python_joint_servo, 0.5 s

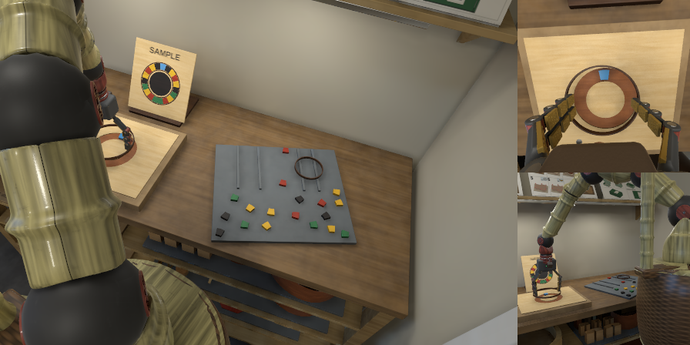R joints -50 45 27 71 -1 35 38, 475 518 948, 3 2 -100, 21 -98 -1, 114. Torso joints 415. Base. Camera -10 -185 1768, 60 24 -76, 49 -86 11
arm.servo_j([-0.865, 0.786, 0.464, 1.245, -0.018, 0.608, 0.667])
arm.gripper.move(0.114)
torso.move(0.415)
base.move(0.000, 0.000, 0.000)

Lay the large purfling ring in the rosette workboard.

arm.servo_j([-0.860, 0.797, 0.484, 1.252, -0.019, 0.559, 0.669])
arm.gripper.move(0.115)
